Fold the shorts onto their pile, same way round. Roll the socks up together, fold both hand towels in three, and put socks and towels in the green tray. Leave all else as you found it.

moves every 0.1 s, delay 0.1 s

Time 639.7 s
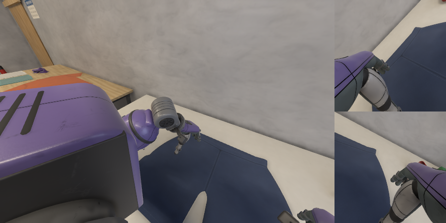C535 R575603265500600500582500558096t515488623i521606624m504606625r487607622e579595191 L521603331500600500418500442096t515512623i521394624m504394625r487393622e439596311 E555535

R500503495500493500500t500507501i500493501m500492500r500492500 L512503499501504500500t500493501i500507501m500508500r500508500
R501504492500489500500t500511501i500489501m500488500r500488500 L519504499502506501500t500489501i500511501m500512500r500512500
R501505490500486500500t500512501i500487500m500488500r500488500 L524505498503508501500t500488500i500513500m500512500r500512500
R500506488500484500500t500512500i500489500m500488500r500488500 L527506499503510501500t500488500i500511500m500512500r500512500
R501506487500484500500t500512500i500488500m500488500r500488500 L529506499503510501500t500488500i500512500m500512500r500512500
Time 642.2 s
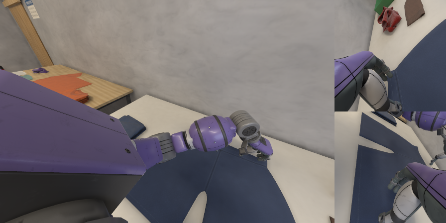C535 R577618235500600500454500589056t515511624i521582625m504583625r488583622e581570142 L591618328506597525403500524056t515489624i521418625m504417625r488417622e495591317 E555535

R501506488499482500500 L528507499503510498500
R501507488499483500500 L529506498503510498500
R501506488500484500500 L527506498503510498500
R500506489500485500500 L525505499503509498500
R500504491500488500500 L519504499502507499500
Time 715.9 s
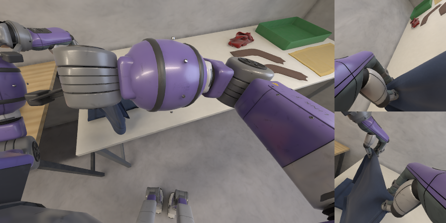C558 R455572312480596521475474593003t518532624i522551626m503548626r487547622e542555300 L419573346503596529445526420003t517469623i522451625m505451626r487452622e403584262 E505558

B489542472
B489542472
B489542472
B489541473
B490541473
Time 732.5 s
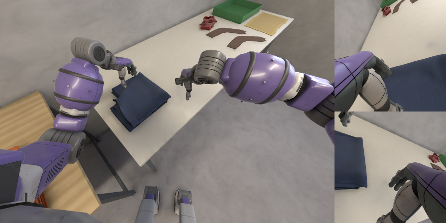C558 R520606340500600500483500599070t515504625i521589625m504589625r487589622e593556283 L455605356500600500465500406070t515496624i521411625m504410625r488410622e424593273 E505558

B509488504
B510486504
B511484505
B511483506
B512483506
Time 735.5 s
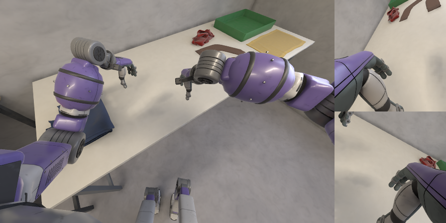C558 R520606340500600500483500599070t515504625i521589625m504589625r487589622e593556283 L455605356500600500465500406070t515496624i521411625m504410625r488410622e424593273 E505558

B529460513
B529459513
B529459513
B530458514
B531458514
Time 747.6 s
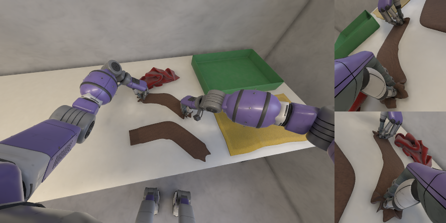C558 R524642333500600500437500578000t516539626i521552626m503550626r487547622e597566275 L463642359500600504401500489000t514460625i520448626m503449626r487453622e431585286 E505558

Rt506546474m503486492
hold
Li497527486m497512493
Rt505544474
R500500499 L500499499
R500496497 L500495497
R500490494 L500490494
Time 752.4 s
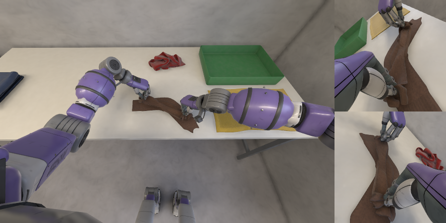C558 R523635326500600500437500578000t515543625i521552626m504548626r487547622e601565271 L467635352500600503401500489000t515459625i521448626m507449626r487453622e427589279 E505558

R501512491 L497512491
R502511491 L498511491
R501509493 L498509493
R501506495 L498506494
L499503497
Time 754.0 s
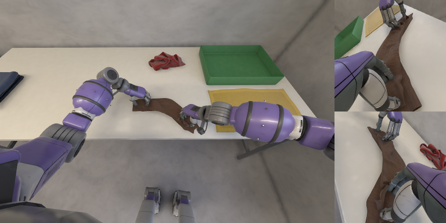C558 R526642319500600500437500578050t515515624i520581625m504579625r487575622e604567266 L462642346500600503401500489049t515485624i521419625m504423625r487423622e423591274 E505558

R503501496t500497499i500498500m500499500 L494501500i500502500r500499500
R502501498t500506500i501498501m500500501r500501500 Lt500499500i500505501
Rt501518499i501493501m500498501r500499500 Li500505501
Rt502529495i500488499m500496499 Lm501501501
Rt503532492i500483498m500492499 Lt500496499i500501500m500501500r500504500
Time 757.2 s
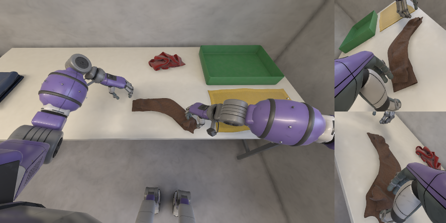C558 R531632314500600500437500578046t515516625i521577626m504577625r487577621e610561262 L443626346500600500404500474046t515484624i521423625m504423625r487422622e411586271 E505558

R497512510500499500500
R498513509
R497513506
R498515504
R498515502
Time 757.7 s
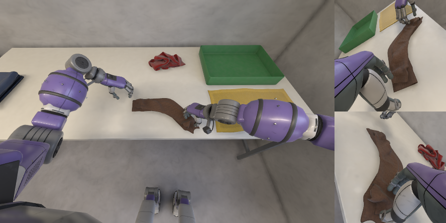C558 R529639318500600500437500577046t515516625i521577626m504577625r487577621e606564265 L443626346500600500404500474046t515484624i521423625m504423625r487422622e411586271 E505558

R499513501
R500508500
R500504500
hold
Ri500502500m499501501 L500501500
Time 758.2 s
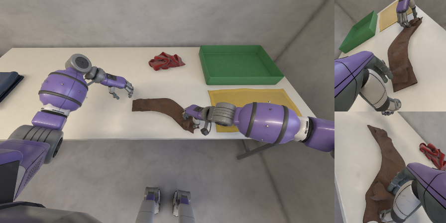C558 R529642319500600501436499577045t515516625i521576625m504577625r487577621e605566265 L443626347500600500404500474046t515484624i521423625m504423625r487422622e411586272 E505558

hold
Rt500502500i501499500m499500501r500499500
R500503500t500506500i500495500m500496500r500495500
R499503502m500495500
R498503503t500505500i500495500r500495500
R498503503t500505500i500495500m500496500r500495500
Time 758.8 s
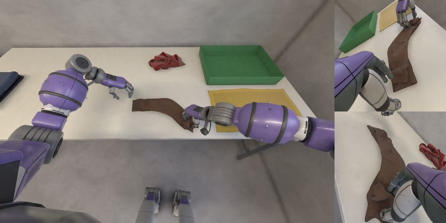C558 R529642319499600501436499577038t515520625i521573625m504574625r487574621e605566265 L443626346500600500404500474046t515484624i521423625m504423625r487422622e411586271 E505558

R499503502i500496501m500496501r500495500
R499503502t500505500i500496501m500496501r500495500
R498503503t500505500i500496500m500496501r500495500
R498503503t500505500i500494500m500495500r500496500
R498503503t500505500i500495500m500495500r500495500
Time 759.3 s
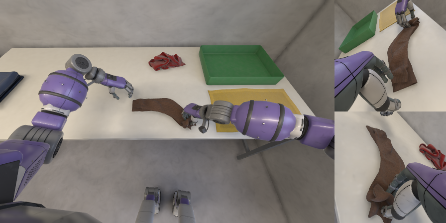C558 R527642321499600501437499577024t515526625i521565625m504566625r487567621e604567267 L443626346500600500404500474046t515484624i521423625m504423625r487422622e411586272 E505558

R499503503t500505499i500496500m500496500r500495500
R500503502t500506499i500495500m500496500
Rt500505500m500496501r500495500
Rt500504500i500496500r500495500
R501503499t500504500i500495500m500496500r500495500
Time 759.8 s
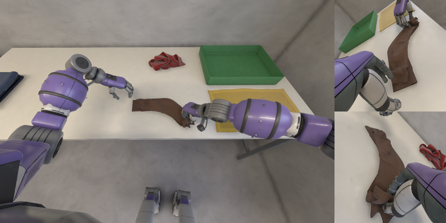C558 R526642322499600501436499577010t515533624i521557625m504559625r487560621e603567268 L443626346500600500404500474046t515484624i521423625m504423625r487422622e411586271 E505558

Rt500506500i500495500m500495500r500495500
Ri500495500m500495500r500495500
Rt500507499i500494499m500495500r500495500
Rt500503499i500493499m500494500r500495500
Rt500509498i500496499m500498499r500495500
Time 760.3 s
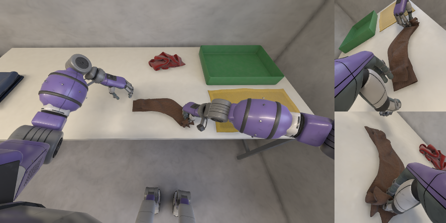C558 R526642323500600501437499577004t515534626i521553626m504554626r487552622e603567268 L443626346500600500404500474046t515484624i521423625m504423625r487422622e411586271 E505558

Rt502526491i499487495m501494496
Rt504541481i498480490m501490494
Rt506547474i497475486m501487493
hold
hold
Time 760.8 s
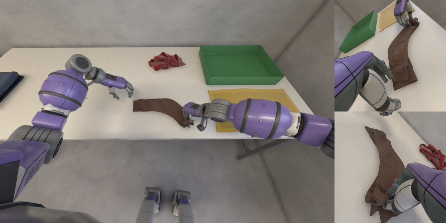C558 R526642322500600500437499577001t516536625i521552626m504552625r487548622e602567268 L443626346500600500404500474046t515484624i521423625m504423625r487422622e411586272 E505558

hold
hold
Rt505545475i497473486
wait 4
R501499500499500499500
R501494500498499498500e500491507
R499489502496499497500t506545475
R497485504495498496500i497472486
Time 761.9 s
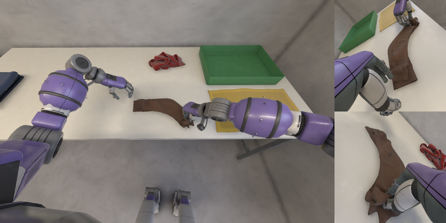C558 R526640322501600498436502577001t516536625i521553626m503552625r487548622e602564270 L443626346500600500404500474046t515484624i521423625m504423625r487422622e411586271 E505558

R495486505494498495500m502487493
R494489507492498493500
R492494510490498491500t505546474m500486493
R489496513489498490500m496487494
R487499514488498489500
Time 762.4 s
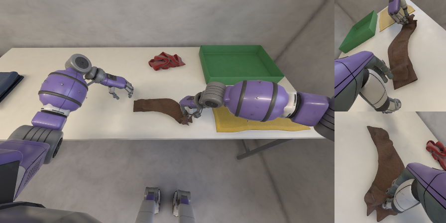C558 R524635326514598485435521573001t517536626i522552626m507552625r487548622e593558282 L443626346500600500404500474046t515484624i521423625m504423625r487422622e411586271 E505558

R486499515488497489500m499487493
R487502514488497489500
R489505512488498489500
R491508510489498489500
R492510508491498490500
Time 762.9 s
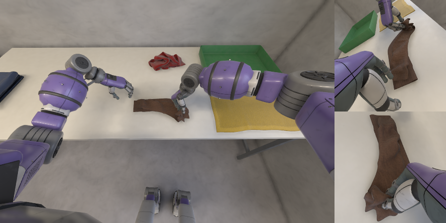C558 R518635331532589466438547563001t517535626i522551626m508551625r487547622e576557292 L443626346500600500404500474046t515484624i521423625m504423625r487422622e411586271 E505558

R494509506493499492500
R496507504495499494500
R498504502497499496500
hold
R500501500500500500500
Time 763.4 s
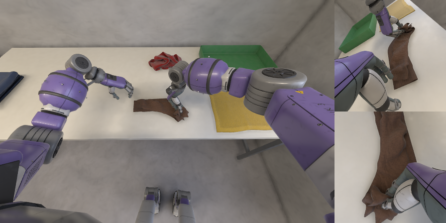C558 R516638334544578457444562555001t517535626i522551626m508551625r487547622e561559296 L443626346500600500404500474046t515484624i521423625m504423625r487422622e411586271 E505558

hold
hold
hold
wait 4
R497498504t504546476i497475487m497489494
R493497507t501530487i498488494m496497497r500508501
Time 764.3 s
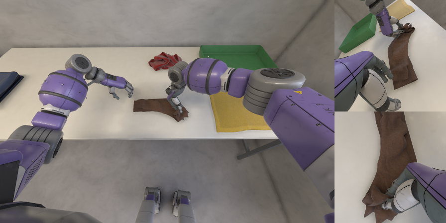C558 R515638334544579457444562555001t517535626i522551626m509551625r487547622e560559296 L443626346500600500404500474046t515484624i521423625m504423625r487422622e411586271 E505558

R491498508501500501500t499504496i500507499m497510500r499516501
R492500507t498488499i500517501m497517501r500519500 L500500500
R494500506502500502500t499484499i500519499m498516500r500519500
R494500505503499503500t499482500i500516499m498514500r501511499
R496500505504499503500t500493500i500506499m499506500
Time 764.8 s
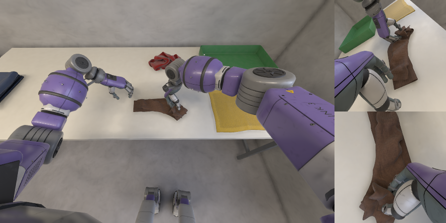C558 R511638338542581459442559557032t515523624i521571625m504570625r487571622e556559297 L443626346500600500404500474046t515484624i521423625m504423625r487422622e411586271 E505558

R496501504504499504500t500499500
R497502503505499505500i500498500
R497502502506499506500i500499500m500499500e512499498
R499502501506499507500
R499502500506498507500
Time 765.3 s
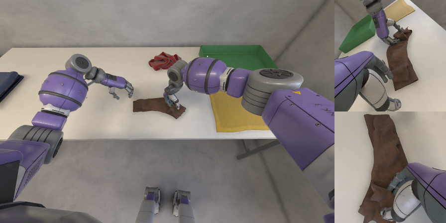C558 R510639340535588468436547561034t515522624i521571625m504571625r488572621e562559296 L443626347500600500404500474046t515484624i521423625m504423625r487422622e411586272 E505558

R500503500
R500501500501500502500
Rm500501500
R500501500500500500500
hold
R500500500
Rt500499500i500502500m500502500r500501500
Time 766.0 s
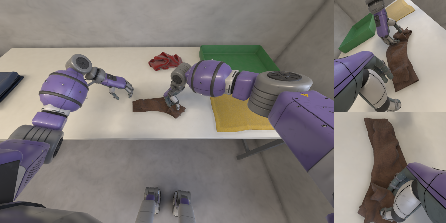C558 R509640340531591471433542561034t515522624i521571625m504571625r488572621e564560295 L443626346500600500404500474046t515484624i521423625m504423625r487422622e411586272 E505558

R497498503501500501500t500494500i500509500m500509500r500507500
R491495508502500502500t500492500i500512500m500511500r500508500
R492489508505500505500i500512500m500511500
R498481503507500508500m500503500
R509474496509500510500i500499500m500499500
R517471489510500511500i500496500m500497500e550488485
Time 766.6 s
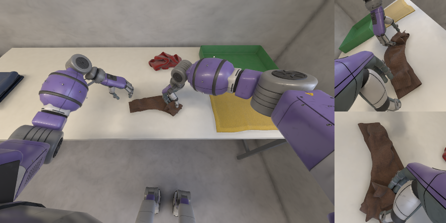C558 R507634343523595479430531564054t515514624i521584625m504582625r488580621e572558294 L443626346500600500404500474046t515484624i521423625m504423625r487422622e412586271 E505558

R521475486509500510500e550489481
R522484485507500508500e541494480
R523492485504500506500
R524494485503500504500
R527495483503499504500
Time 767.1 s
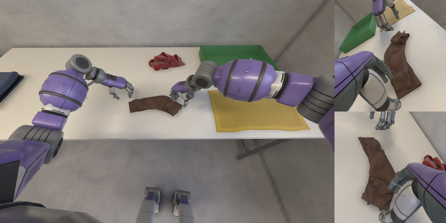C558 R518624336508599492427511567051t515514624i521580625m504580625r488580621e594555283 L443626346500600500404500474046t515484624i521423625m504423625r487422622e411586271 E505558

R529495481503499504500
R530496480503499503500
R532497479502499503500
R534497478501499503500
R537498476501499502500e527487466
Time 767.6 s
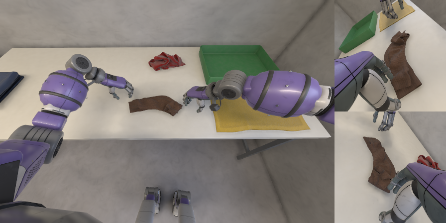C558 R532622327503600498425503566051t515514624i521580625m504580625r488580621e607553271 L443626346500600500404500474046t515484624i521423625m504423625r487422622e411586271 E505558

R536499476501498501500
R535499477
R530499480500499501500
R524500484
R515500490500499500500
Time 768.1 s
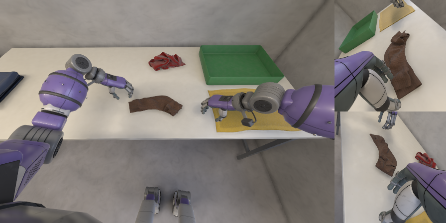C558 R551621314500600500424500565051t515514624i521580625m504580625r488580621e621546250 L443626346500600500404500474046t515484624i521423625m504423625r487422622e411586271 E505558

R507501496
hold
hold
hold
B502503496
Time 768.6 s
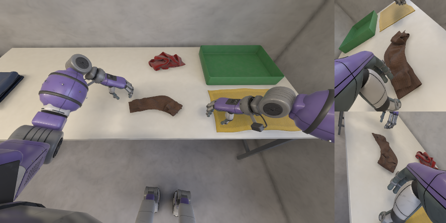C558 R554621312500600500423500564051t515514624i521580625m504580625r488580621e621545248 L443626346500600500404500474046t515484624i521423625m504423625r487422622e411586271 E505558

B506509486
B512516472
B518523460
B521528452
R499500501 B522530449
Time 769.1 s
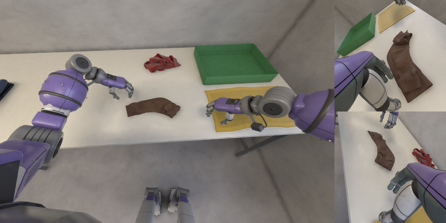C558 R554621313500600500423500564051t515514624i521580625m504580625r488580621e621545249 L443626347500600500404500474046t515484624i521423625m504423625r487422622e411586272 E505558

B522530450
B520526455
B516521464
B510513476
hold
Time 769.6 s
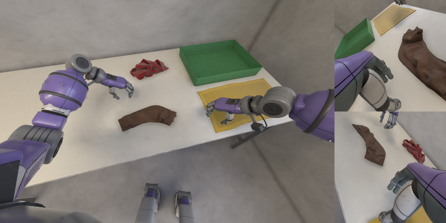C558 R554621312500600500423500564051t515514624i521580625m504580625r488580621e621545248 L443626346500600500404500474046t515484624i521423625m504423625r487422622e412586272 E505558

hold
hold
hold
hold
hold
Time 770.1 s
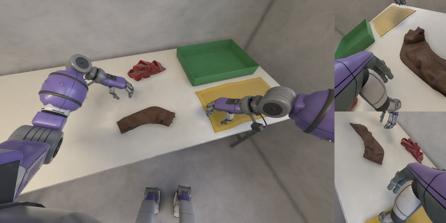C558 R554621312500600500423500564051t515514624i521580625m504580625r488580621e621545248 L443626346500600500404500474046t515484624i521423625m504423625r487422622e411586271 E505558

hold
L502500499t500498500r500501500
L510500496500503500500t500497500i500501500r500502500
L520500492500506500500t501491499i500504500m500502500
L531500488500509500500t500498500i500501500m501500500
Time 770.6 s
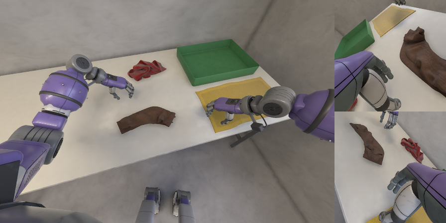C558 R554621312500600500423500564051t515514624i521580625m504580625r488580621e621545248 L446626345500600500403500476044t515482624i521423625m504423625r487423622e412587271 E505558

L539501485500511500500t500493499i500503500m500502500
L543501484500512501500t500504500i500499500
L545500483500513501500
L542500484500512501500t500505501i500499500
L541500484499512501500
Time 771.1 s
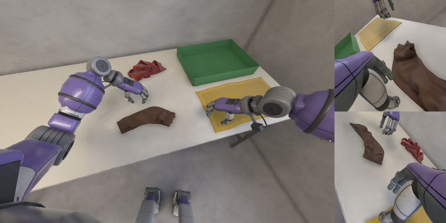C558 R554621312500600500423500564051t515514624i521580625m504580625r488580621e621545248 L467626337499600501400499497041t515481624i521425625m504425625r487424622e420591273 E505558

L538500485499512501500
L535501486500511501500
L533502487500510502500
L531501488500510502500
L528501489501509502500
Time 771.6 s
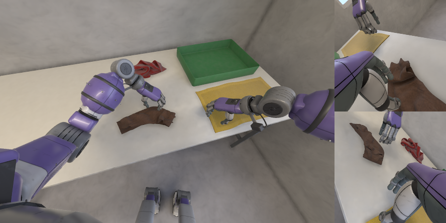C558 R554621312500600500423500564051t515514624i521580625m504580625r488580621e621545248 L484627330496600501401496516042t515482625i521424625m504425625r487424622e427592276 E505558

L525502490501508502500
L523502491501508503500
L520502492501508503500
L518502492501507503500
L516503493501506504500
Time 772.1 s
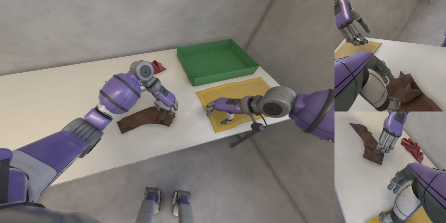C558 R554621312500600500423500564051t515514624i521580625m504580625r488580621e621545248 L497627325491600503405491531042t515482625i521424625m504425625r487424622e435592279 E505558

L514508494502506505500
L512514495503506507500
L508523496503504507500
L504528498502502505500
L501525499501501502500
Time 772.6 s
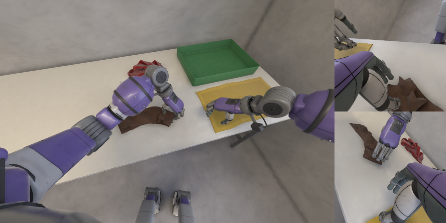C558 R554621312500600500423500564051t515514624i521580625m504580625r488580621e621545248 L504635323480598509411479540042t515482625i521424625m504425625r487424622e442593280 E505558

L500518500
L500510500
hold
hold
hold
